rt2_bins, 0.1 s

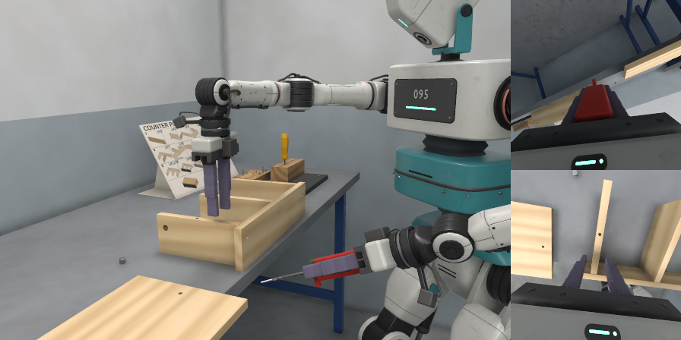R 623 -87 135, 0 0 -100, -70 -71 1, 44. L 490 135 54, 55 -72 -43, 83 50 24, 42. Base. Camera 844 806 420, -32 -92 -21, -94 33 -3

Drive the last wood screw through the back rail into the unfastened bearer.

0 128 128 128 128 128 128 168 125 124 129 120 126 130 192 128 128 128
